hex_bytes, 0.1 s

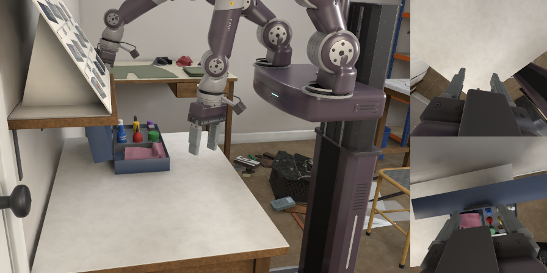R -346 314 1338, -25 97 -6, -23 0 97, 87. L 7 392 982, -10 100 -1, 68 7 73, 60. Base. Camera 574, 1 35 94, 100 -3 0

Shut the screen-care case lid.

8058058298037F18011AD8008008008008008005CB800800800
